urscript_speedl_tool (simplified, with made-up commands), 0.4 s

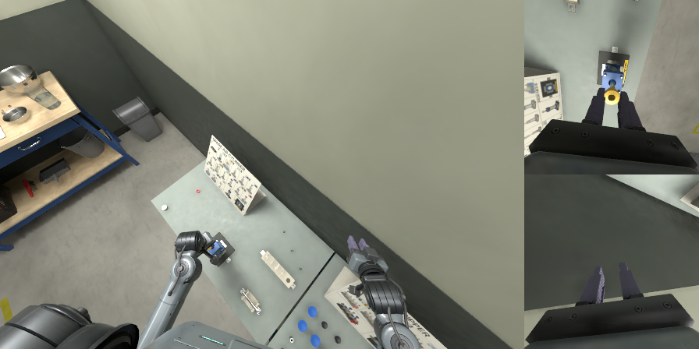R 342 678 57, 18 71 68, -97 0 25, 30. L -236 823 51, 1 100 0, -74 1 -67, 26. Base. Head 15 64. Camera 1073, 0 90 44, 100 0 0

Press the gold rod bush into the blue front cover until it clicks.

right: speedl(in_tool([0.000, 0.000, 0.000, 0.00, 0.00, 0.00]), a=5)
right: rq_move(174)
left: speedl(in_tool([-0.016, 0.004, 0.012, -0.01, 0.00, -0.11]), a=5)
left: rq_move(209)
set_base([0.000, 0.000, 0.000])
set_head([0.00, 0.00])
